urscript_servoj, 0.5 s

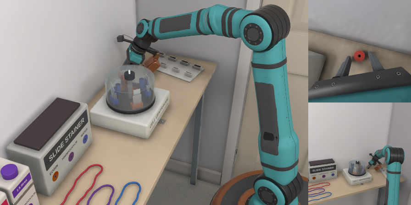R joints 37 12 104 31 50 111, 717 -378 22, 48 13 -87, 26 -96 0, 52. Camera 343 1014 943, 14 -79 -60, -99 -17 0
servoj([0.6396, 0.2050, 1.8071, 0.5439, 0.8644, 1.9305])
rq_move(135)

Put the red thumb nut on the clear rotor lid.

servoj([0.6363, 0.2110, 1.8072, 0.5458, 0.8587, 1.9302])
rq_move(228)
